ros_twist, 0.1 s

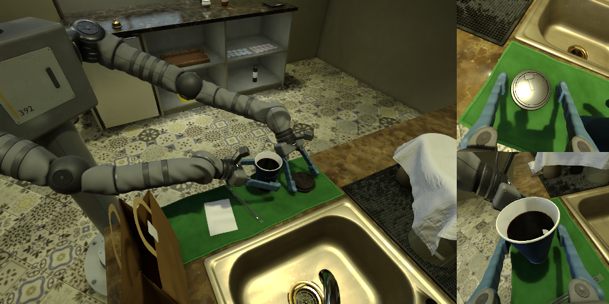R 720 282 72, 57 68 -47, 77 -64 0, 104. L 831 361 24, 61 -24 -75, -36 -93 0, 110. Camera 889 -241 684, -38 62 -69, 86 51 -2

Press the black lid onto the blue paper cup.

right_twist: {linear: {x: 0.000, y: -0.001, z: 0.000}, angular: {x: 0.00, y: 0.00, z: 0.00}}
right_gripper: {position: 0.104}
left_twist: {linear: {x: -0.001, y: 0.001, z: -0.007}, angular: {x: 0.00, y: 0.00, z: 0.00}}
left_gripper: {position: 0.110}
